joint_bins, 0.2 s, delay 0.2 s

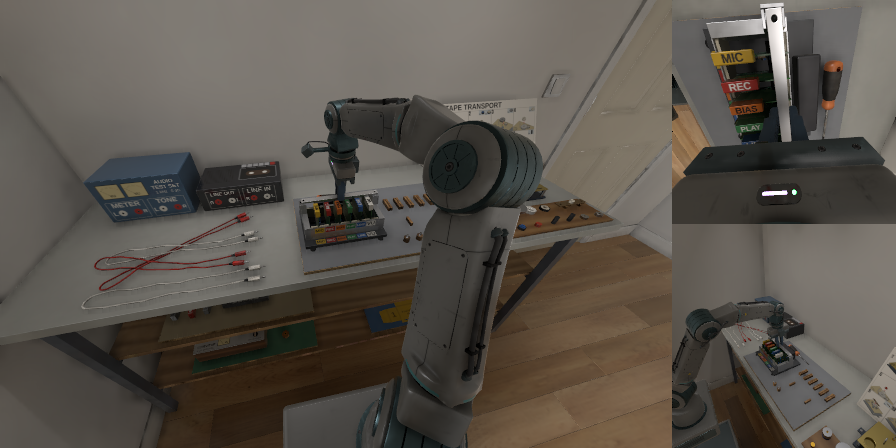R joints 34 25 49 85 -20 73 -75, 590 10 115, 11 0 -99, 99 3 11, 15. Torso joints 333. Base. Camera 7 134 504, 75 -14 -65, -19 -98 0

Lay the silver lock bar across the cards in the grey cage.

127 128 128 128 128 128 129 0 128 128 128 128
